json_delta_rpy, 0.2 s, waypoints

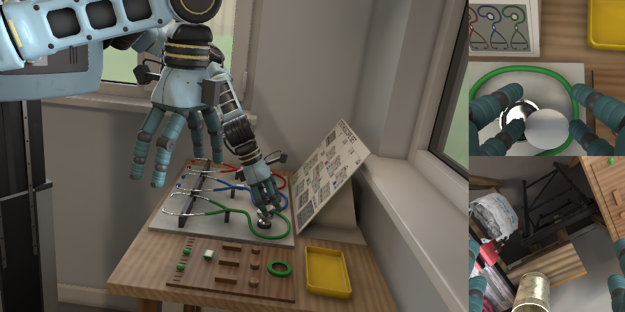R 535 -68 334, 0 0 -100, 0 100 0, 112, tips 19 -66 131, 19 66 131, -19 66 131, -19 -66 131. L 468 400 81, 43 23 -87, 47 -88 0, 40, tips 19 28 131, 19 -28 131, -19 -28 131, -19 28 131. Base. Camera 869 -474 522, -49 81 -31, 83 54 9

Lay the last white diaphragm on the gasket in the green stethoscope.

{"right": {"position": {"x": 0.4, "y": -0.2, "z": -0.2}, "rotation": {"roll": 0.0, "pitch": -0.1, "yaw": 0.0}}, "left": {"position": {"x": -11.3, "y": 25.5, "z": -13.6}, "rotation": {"roll": 1.4, "pitch": -2.4, "yaw": -0.5}, "thumb": {"thumb_x": 0.0, "thumb_y": -0.1, "thumb_z": 0.0}, "index": {"index_x": 0.0, "index_y": -0.3, "index_z": 0.0}, "middle": {"middle_x": 0.0, "middle_y": 3.5, "middle_z": -0.7}, "ring": {"ring_x": 0.0, "ring_y": -2.6, "ring_z": 0.1}}, "base": {"forward": 0.0, "left": 0.1, "turn_left": 0.0}}
